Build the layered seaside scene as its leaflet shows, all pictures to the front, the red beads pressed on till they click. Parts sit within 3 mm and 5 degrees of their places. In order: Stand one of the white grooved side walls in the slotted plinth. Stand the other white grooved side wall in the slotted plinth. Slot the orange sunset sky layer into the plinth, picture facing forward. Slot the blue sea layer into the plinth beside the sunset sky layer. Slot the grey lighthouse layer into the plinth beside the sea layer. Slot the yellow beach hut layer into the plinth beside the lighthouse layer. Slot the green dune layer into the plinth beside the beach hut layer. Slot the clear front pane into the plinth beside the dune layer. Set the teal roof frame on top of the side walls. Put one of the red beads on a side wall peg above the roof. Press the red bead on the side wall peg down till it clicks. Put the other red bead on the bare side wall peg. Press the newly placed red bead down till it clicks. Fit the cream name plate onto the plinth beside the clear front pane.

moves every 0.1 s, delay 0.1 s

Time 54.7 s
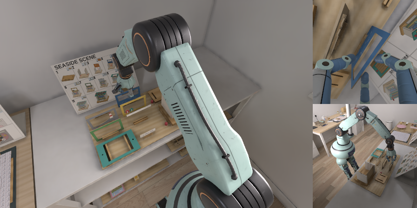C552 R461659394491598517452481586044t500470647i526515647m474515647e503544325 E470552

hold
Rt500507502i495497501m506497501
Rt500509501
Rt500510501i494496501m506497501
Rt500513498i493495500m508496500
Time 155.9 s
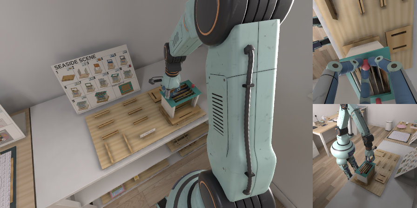C552 R517645374497600502529499596012t500487645i514508646m489507646e530522312 E470552

R500508499
R500505500
hold
Rt501505498m509497496
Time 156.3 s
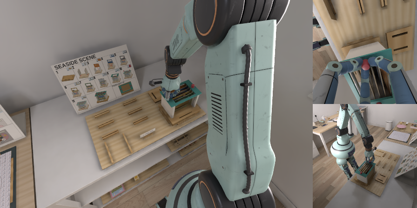C552 R517647374496600502529499596012t500487645i514508646m489507645e530522313 E470552

hold
Rt501504498i491494495m507498497
Rt500501499i497498498m502499499
R500503500t500499500i501500500m499501500
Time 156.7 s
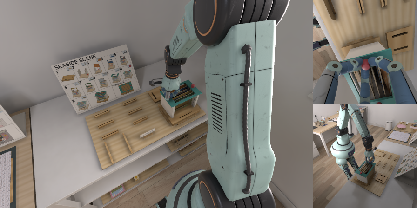C552 R517647374496600502529499596012t500487645i514508646m489507645e530522313 E470552

R500502500t500497500i502502500m497502500
R500500500t500496500i503502500m496502500
R499495501499500499500
R499488501499500498500
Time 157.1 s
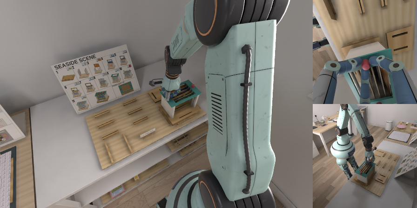C552 R517647374497600502529499596018t500484645i516510646m487508645e530522313 E470552

R499485501499500497500t500498501m498501501
R499486501498500498500t500497501m497501501
R500491501
R500497500500500499500t500498501m498501501
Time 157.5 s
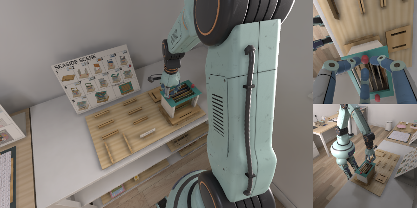C552 R517642375499600500529500596022t500482646i517510646m484509646e530521311 E470552

hold
hold
R500500500t500505500i497498500m504498500
hold
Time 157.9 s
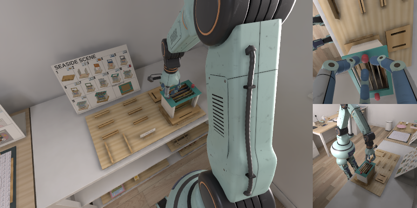C552 R517641375500600500529500596024t500480647i517510646m482510647e530521311 E470552

Rt500505500i497498500m504497500
Rt500505500i496498500m504497500
R500501500t500505500i496498500m504498500
Rt500505500i496498500m505498500
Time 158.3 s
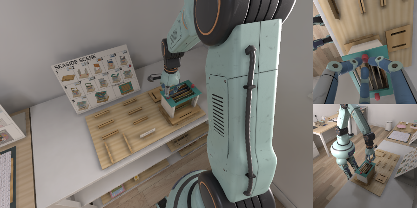C552 R517641375500600500529500596015t500485647i514509646m487507647e530521310 E470552

R500501500t500505500i496497500m505498500
R500501500t500505500i496497500m505497500
R500503500t500505500i496497500m505497500
R500506500t500504500i496497500m505497500
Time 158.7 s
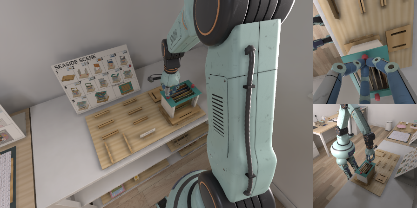C552 R517642375500600500529500596002t500492647i509505647m492505647e530521311 E470552

R500508500i496497500
R500510500t500503499i498499499m503497498
R500513500t500508496i491495495m510494494
R500516500
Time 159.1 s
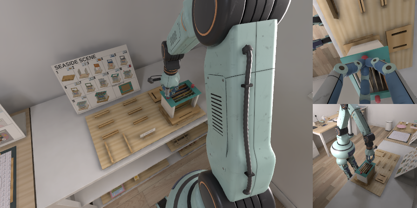C552 R517643375500600501529499596000t500493648i508504648m493504648e529522312 E470552

hold
R500516501
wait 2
R500510500t500505497i493496496m508495495
R500504500t500497499i500500498m500499498
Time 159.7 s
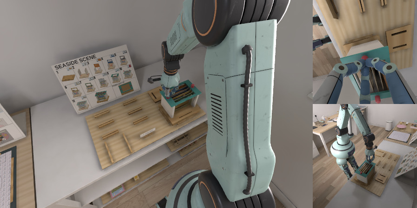C552 R517643375500600501529499596000t500494647i508505647m493505648e529522313 E470552

R500498500t500487500i508505499m491504499
R500493500t500485500i511507500m488507499
R500492500
Rt500494500
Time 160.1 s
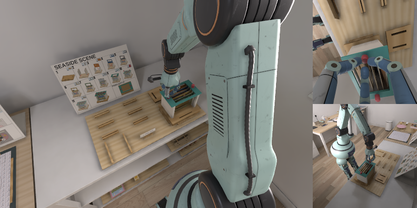C552 R517641374500600500529500596019t500482647i515509646m486508646e530521311 E470552

hold
Ri501500500
R499500499500499500500t500494500i505503500m494503501
R497498495501497500500t500488500i510506500m489506500
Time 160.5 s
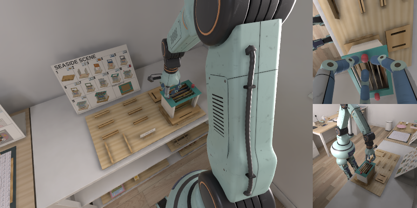C552 R517641374500600500529500596028t500478647i519511647m481511646e530521310 E470552

R493496489502494501500m490505500
R488494481504489502500i507504500
R484491475505485502500
R481490470506482502500
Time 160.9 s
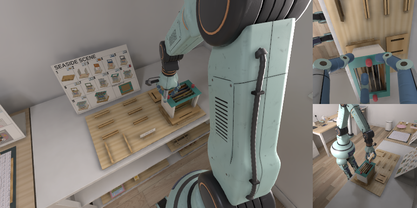C552 R513639369498600505516496599050t500466647i528517647m471516646e530518305 E470552

R480489468507481503500
R479488467508481503500
R479488467508481502500
R479489468508481501500
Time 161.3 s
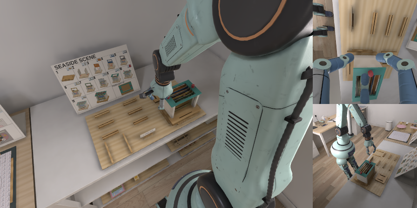C552 R505635357493599514492486599052t500466647i529517647m471517646e531511290 E470552

R480490468508482500500
R480490470508483500500
R482490473507484500500
R487493479505488500500
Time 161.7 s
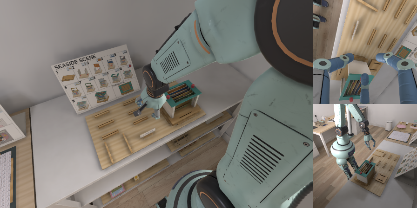C552 R495629342487596525462472588052t500466647i529517647m471517646e534507276 E470552

R492496486503493500500
R495498494502496500500
hold
hold
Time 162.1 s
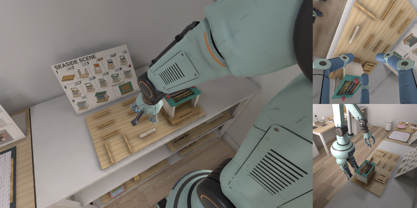C552 R491627337485595528453468582052t500466647i529517647m471517646e538506270 E470552

hold
R500501499
R501504499e500503500
R501510498499500500500e500510500
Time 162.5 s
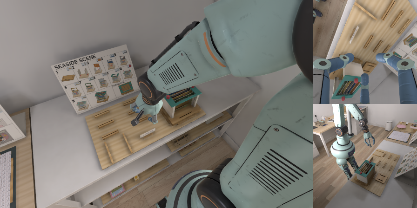C552 R491628337484595528454468582052t500466647i529517647m471517646e537506270 E470552

R501517498e501518499
R501521498e502523498
R500523499e501525499
R499523501e500524500
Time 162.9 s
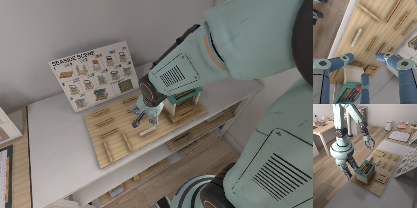C552 R492629336485595527454469583052t500466647i529517647m471517646e537505271 E470552

R499522502e500523500
R500519502e502522498
R500519501e501522499
R500519500e501521499
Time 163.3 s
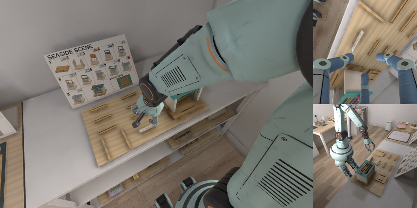C552 R492628336485595527454469583052t500466647i529517647m471517646e538506270 E470552

R499519501e501520499
R499519501e501520499
R500519500e501520499
R500520500e500520500
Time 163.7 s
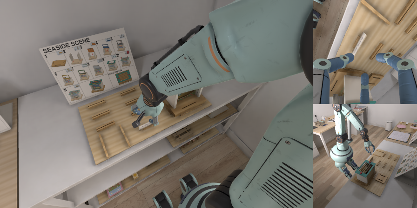C552 R492628335485595527454469583052t500466647i529517647m471517646e539507269 E470552

R500521501e499520501
R499520501e500520501
R500520500e500520501
R500521500e500520501
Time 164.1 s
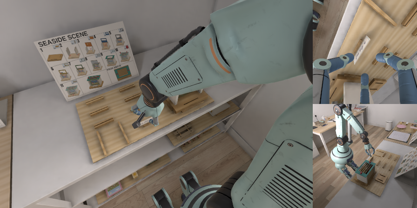C552 R493628335485595527454469583052t500466647i529517647m471517646e539507269 E470552

R500517500e502519498
R500511500e504517496
R500505500
hold
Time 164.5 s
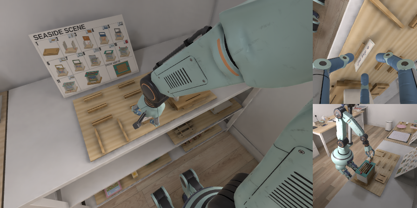C552 R493627334484595528454468583052t500466647i529517647m471517646e540507267 E470552

hold
R500501500
hold
R500501500
R500508500501500500500
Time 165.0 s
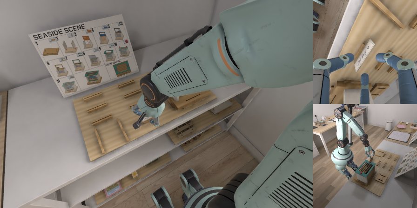C552 R493627334484595527454468583052t500466647i529517647m471517646e540507267 E470552

R500516500
R500518500
R500515500
R500509500
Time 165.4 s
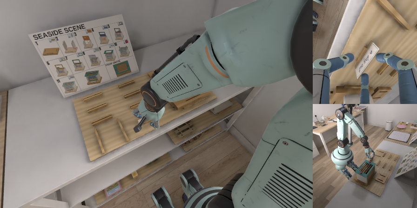C552 R493632334485595528454468582052t500466647i529517647m471517646e538508270 E470552

R500503500
hold
hold
Rt500506500i495497500m505498500
